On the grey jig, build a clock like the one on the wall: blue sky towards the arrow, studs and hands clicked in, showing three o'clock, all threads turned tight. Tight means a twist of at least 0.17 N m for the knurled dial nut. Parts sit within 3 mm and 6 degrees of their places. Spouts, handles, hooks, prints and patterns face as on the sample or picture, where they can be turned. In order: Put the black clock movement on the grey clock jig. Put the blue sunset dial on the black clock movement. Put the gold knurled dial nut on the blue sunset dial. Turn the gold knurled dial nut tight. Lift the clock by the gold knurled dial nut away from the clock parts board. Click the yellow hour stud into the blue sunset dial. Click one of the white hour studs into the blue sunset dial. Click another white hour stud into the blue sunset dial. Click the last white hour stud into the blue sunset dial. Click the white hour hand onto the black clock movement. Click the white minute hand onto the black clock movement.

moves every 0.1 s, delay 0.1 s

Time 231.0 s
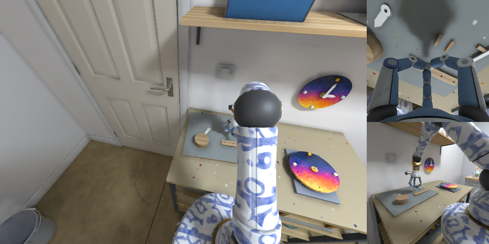C548 R571653369484599503596516479012t500488630i514506632m486506632e547552306

R530497482504499518500
R530498482503499518500
R529498482503499518500
R528500483503499517500
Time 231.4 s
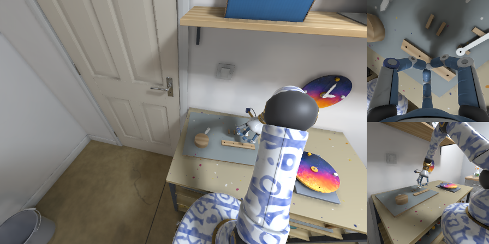C548 R584652361458591508589542482012t500488630i514506632m486506632e565554305

R525503485503499515500
R520506488503499513500
R512510492502499508500
R504512496
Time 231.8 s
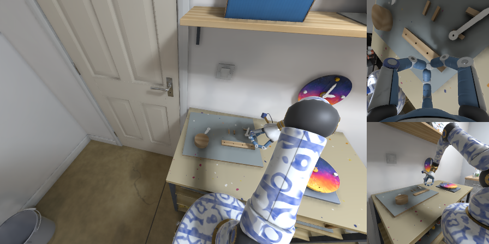C548 R593653355440579511578561486012t500488630i514506632m486506632e578561306

R500507499
R500502500
hold
hold
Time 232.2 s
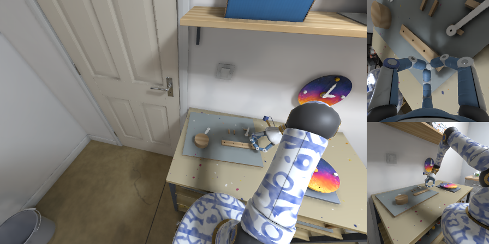C548 R594656354439579511578562486012t500488630i514506632m486506632e578562306

hold
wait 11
R500504501e498503504
R501508501
R501508501
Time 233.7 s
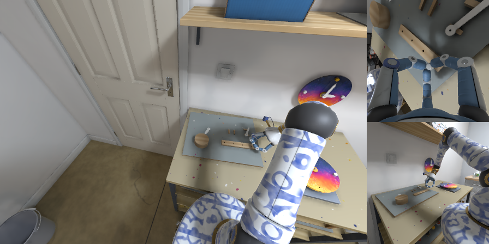C548 R594658355439579511578562486012t500488630i514506632m486506632e578563308

R501506501
R500505501
R500505500
R500504499
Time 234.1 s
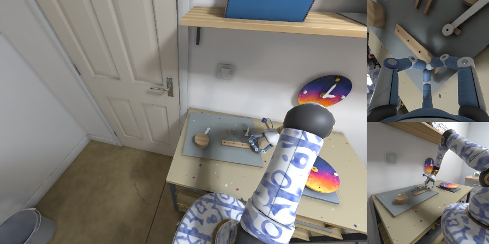C548 R594660355439579511578562486012t500488630i514506632m486506632e579565308

hold
R500501500
R500501500
hold
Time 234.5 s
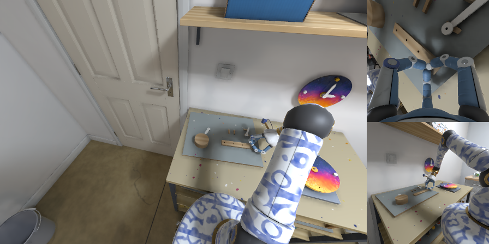C548 R594661355439579511578562486012t500488630i514506632m486506632e579565309

hold
R500500500
R500501500
hold
R501501500
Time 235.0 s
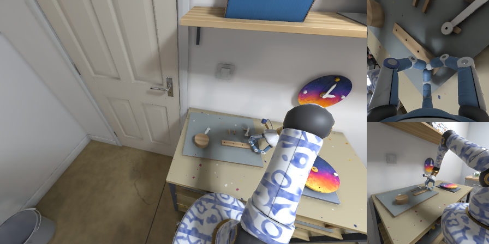C548 R594661355439579511578562486012t500488630i514506632m486505632e579565309

hold
hold
R501501500
hold
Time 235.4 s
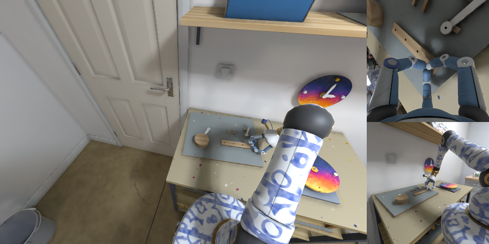C548 R595662355439579511578562486012t500488630i514506632m486505632e580566309

hold
hold
hold
Rt500499501i497500498m504500498
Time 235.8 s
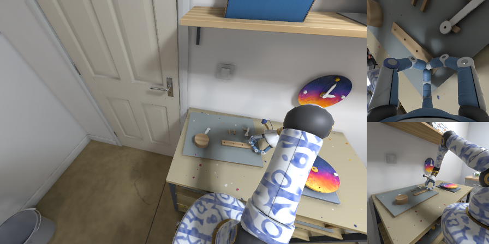C548 R595662355439579511578562486012t500488630i514506631m486506632e580566309

Rt500496502i499502500m501502500
Rt500495502i501503501m499503501
Rt500495502i502503501m498503501
hold
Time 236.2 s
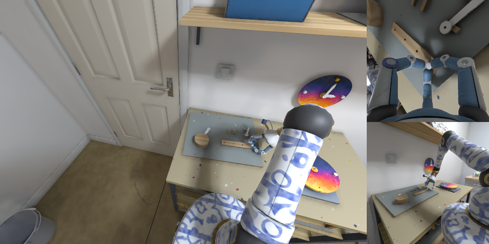C548 R595662355439579511578562486016t500484632i514508632m486508632e580566309

hold
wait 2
R500499500
R500498500
R500496500
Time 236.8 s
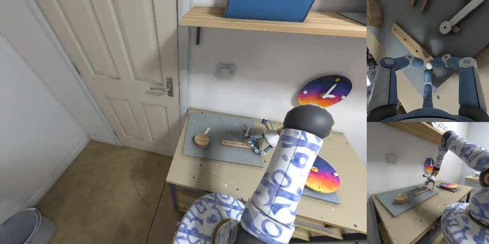C548 R595662355439579511578562486020t500482633i516509632m484509633e580566309

R500494500
R500490500
R500488500
R500492500
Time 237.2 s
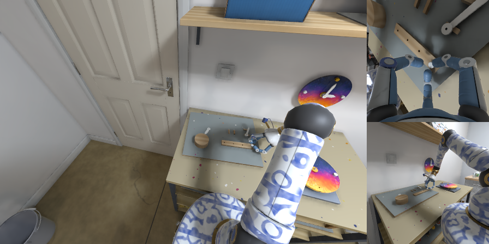C548 R595658355439579511578562486020t500482633i516509632m484509633e579564308

R500497500
hold
hold
R499490500500500499500
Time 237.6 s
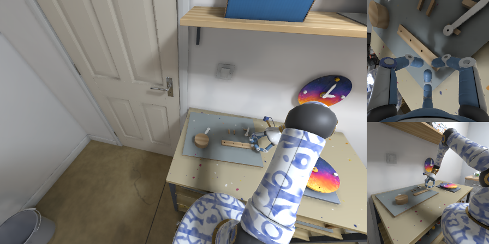C548 R595657355439579511578562486020t500482633i516509632m484509633e579563307

R499482500499500497500
R500483499498500492500
R500488500498500486500
R499493501497500483500
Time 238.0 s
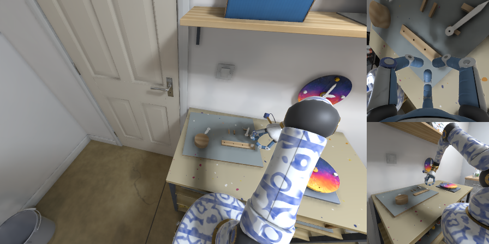C548 R595651355450586509585551485020t500482633i516509632m484509633e572557305

R499496500497500482500
R500497500497500482500
R499497499497500482500
R499498499497500482500
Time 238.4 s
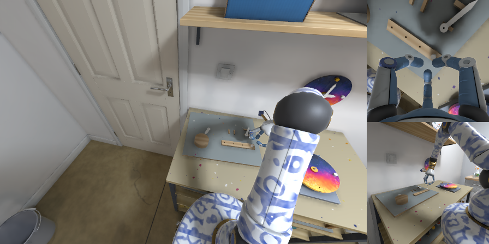C548 R595650355475597505595526483020t500482633i516509632m484509633e560550302

R499499500497500483500
R499501501497500485500
R500505500498500487500
R500509500499500492500
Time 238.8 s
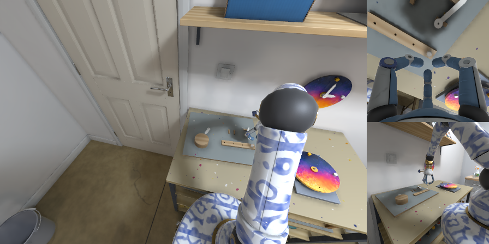C548 R596651354497600501598503482020t500482633i516509632m484509633e551548301

R500511500
R500508499
hold
hold
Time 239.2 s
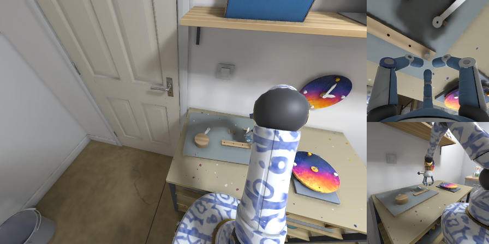C548 R596654354500600501598500482020t500482633i516509632m484509633e550549302

hold
hold
R500508501
R499517501
R499520501
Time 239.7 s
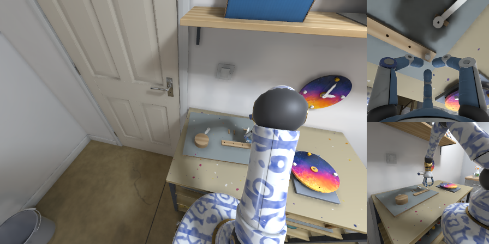C548 R596658355500600501598501482020t500482633i516509632m484509633e550550304

R500518500t500504500i498498500m503499500
R501512500t500506500i496497500m504498500
R500507500m504498500
Rt500505500i496498500m504497500
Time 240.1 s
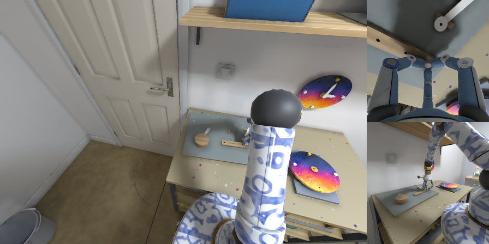C548 R596664355500600501598501482012t500487633i513507633m487507633e551553307

Rt500499500i498499500m500499500
Rt500506495i491495493m509495493
Rt500513489i482490484m518490484
Rt500516488i480489481m521489481
Rt500512492i483491486m517490486
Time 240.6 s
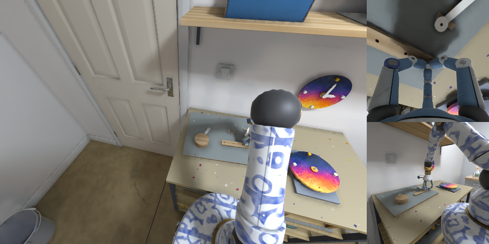C548 R596664355500600501598501482009t500488632i511506632m488507632e552553307

R500499500
R500492499
R503485497
R513482486
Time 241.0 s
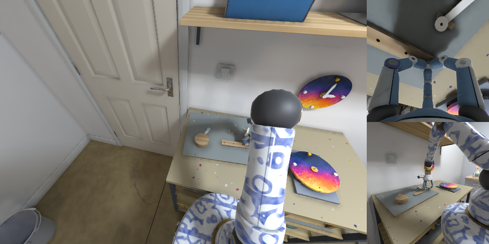C548 R596661354500600501598500482009t500488632i511506632m488507632e551551305

R525483475499500500500
R532487467
R535491463
R537492461
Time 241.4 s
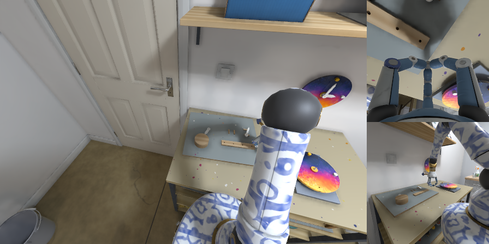C548 R607655343500600500598500482009t500488632i511506632m488507632e557547298

R538493460
R537494461e516497491
R536494462e516499492
R536494462e518500491
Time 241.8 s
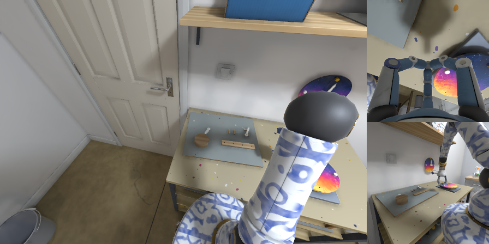C548 R623652325500600501598501482009t500488632i511506632m488507632e565545293

R537494461e520501491
R537494461e521503492
R536495462
R532498467
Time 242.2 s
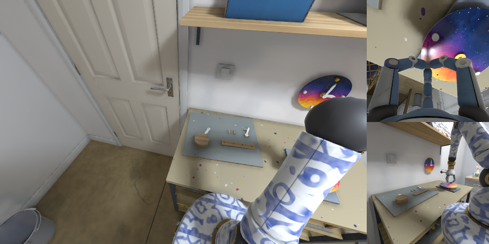C548 R640649308500600501598501482009t500488632i511506632m488507632e574546289

R526503472
R515508484
R506510494
R501507499
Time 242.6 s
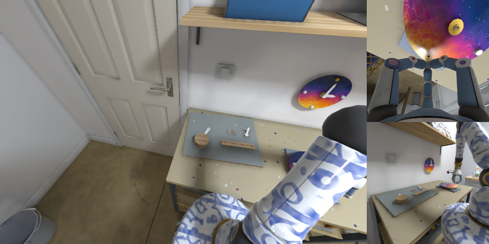C548 R649652298500600501598500482009t500488632i511506632m488507632e580549288

hold
hold
Rm518491485
hold
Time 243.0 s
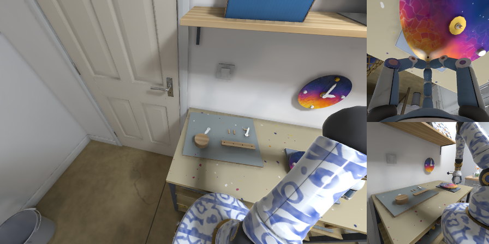C548 R649653298500600500598500482009t500488632i511506632m488507632e580549288

hold
hold
R500501501
R499503502
R499504503
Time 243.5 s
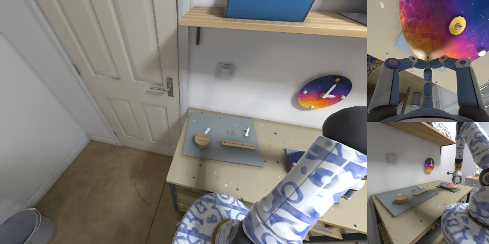C548 R649653298500600500598500482009t500488632i511506632m488507632e580549289

R499504502
R499505501
R500505500
R500503500
